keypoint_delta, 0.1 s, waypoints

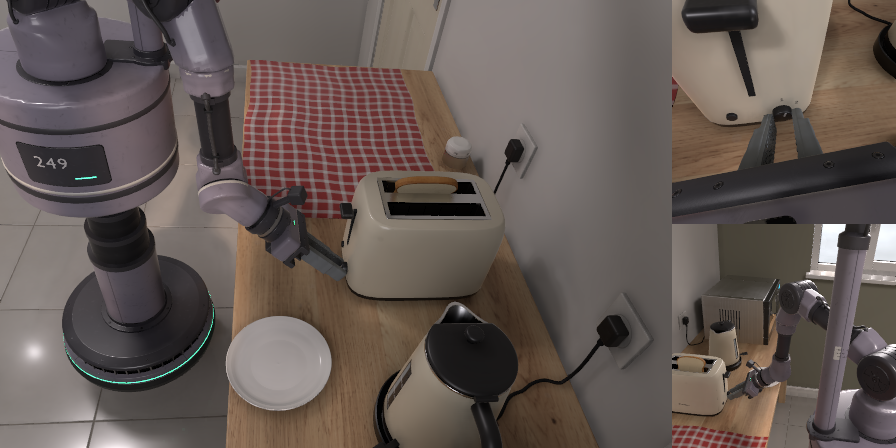R 86 725 608, 77 63 -3, 11 -18 -98, 22. Camera 764, 8 71 70, 99 -12 0

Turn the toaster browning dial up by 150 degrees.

R502498481498493514494511557
